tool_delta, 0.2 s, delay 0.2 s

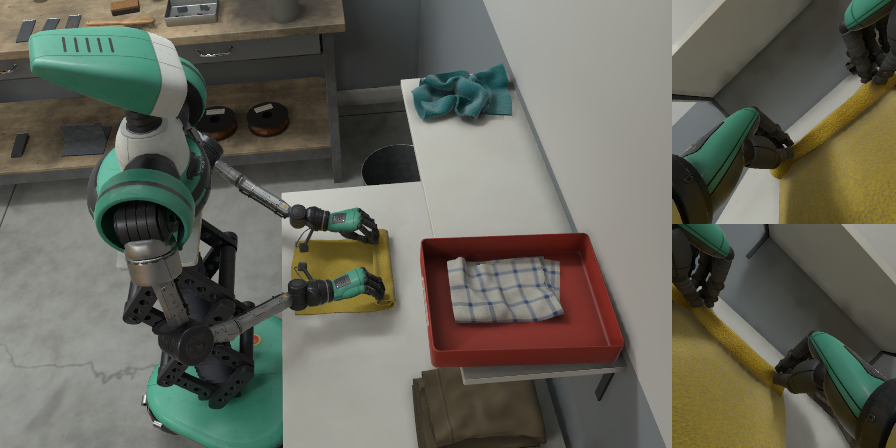R 28 1417 1037, 69 72 10, 68 -69 25, 1, tips 16 37 126, 21 52 126, 4 53 128, -12 47 121, -27 49 109. L 24 1418 1211, 70 72 -3, -70 69 16, 0, tips 16 -40 125, 22 -54 127, 3 -52 126, -12 -47 121, -27 -49 109. Base. Camera 2241, -4 74 67, 100 6 0

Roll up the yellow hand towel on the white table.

R502486502503500500499t501521492i500491496m501492496r500500501l500499500 L502512503497500499500t501482493i499513495m501505497r500500500l500500500 B500500500
